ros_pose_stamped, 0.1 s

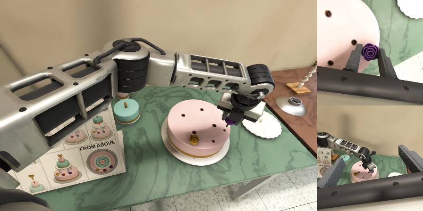R 258 -308 556, 76 63 -16, 65 -73 22, 110. L 502 -114 167, 27 -7 -96, -24 -97 0, 33. Base. Head 18 46. Camera 116 25 573, 66 21 -72, 31 -95 0
right_pose: {position: {x: 0.2583, y: -0.3078, z: 0.5564}, orientation: {x: -0.683, y: -0.337, z: -0.630, w: 0.150}}
right_gripper: {position: 0.1100}
left_pose: {position: {x: 0.5016, y: -0.1141, z: 0.1668}, orientation: {x: 0.983, y: -0.117, z: 0.140, w: 0.017}}
left_gripper: {position: 0.0325}
base: {forward: 0.0000, left: 0.0000, turn_left: 0.000}
head: {pan: 0.315, tilt: 0.806}

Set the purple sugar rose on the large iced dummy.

right_pose: {position: {x: 0.2583, y: -0.3080, z: 0.5564}, orientation: {x: -0.683, y: -0.337, z: -0.630, w: 0.150}}
left_pose: {position: {x: 0.5026, y: -0.1138, z: 0.1508}, orientation: {x: 0.983, y: -0.117, z: 0.140, w: 0.017}}
left_gripper: {position: 0.0256}
head: {pan: 0.313, tilt: 0.805}
